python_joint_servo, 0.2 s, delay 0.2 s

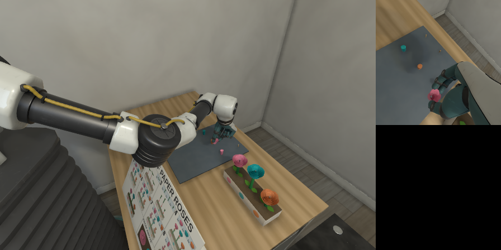R joints 2 60 67 64 -61 21, 353 -638 133, -15 34 -93, 75 -57 -34, 21, tips 15 27 125, 23 64 126, 6 63 125, -10 41 63, -22 39 57. Torso joints 449. Base. Camera -237 -586 697, 77 10 -63, 9 -99 -5
arm.servo_j([0.039, 1.042, 1.168, 1.111, -1.068, 0.375])
arm.gripper.move(0.021)
arm.move_thumb(0.015, 0.027, 0.125)
arm.move_index(0.023, 0.064, 0.126)
arm.move_middle(0.006, 0.063, 0.125)
arm.move_ring(-0.010, 0.041, 0.063)
arm.move_little(-0.022, 0.039, 0.057)
torso.move(0.449)
base.move(0.000, 0.000, 0.000)

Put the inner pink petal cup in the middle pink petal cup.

arm.servo_j([0.049, 1.082, 1.185, 1.020, -1.305, 0.850])
arm.gripper.move(0.018)
arm.move_thumb(0.015, 0.029, 0.125)
arm.move_index(0.023, 0.062, 0.126)
arm.move_middle(0.006, 0.062, 0.125)
arm.move_ring(-0.010, 0.041, 0.064)
arm.move_little(-0.021, 0.039, 0.057)
base.move(0.000, 0.000, -0.001)
